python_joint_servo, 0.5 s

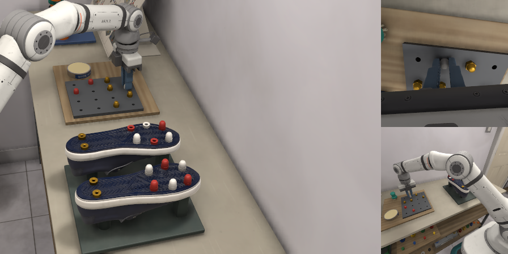R joints -39 45 63 0 72 27, 582 428 819, 1 0 -100, 21 -98 0, 14. Torso joints 294. Base. Camera 281 -868 1663, 30 74 -60, 95 -31 10
arm.servo_j([-0.689, 0.785, 1.100, -0.007, 1.252, 0.477])
arm.gripper.move(0.014)
torso.move(0.294)
base.move(0.000, 0.000, 0.000)

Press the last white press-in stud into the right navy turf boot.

arm.servo_j([-0.631, 0.651, 1.193, -0.006, 1.291, 0.419])
arm.gripper.move(0.000)
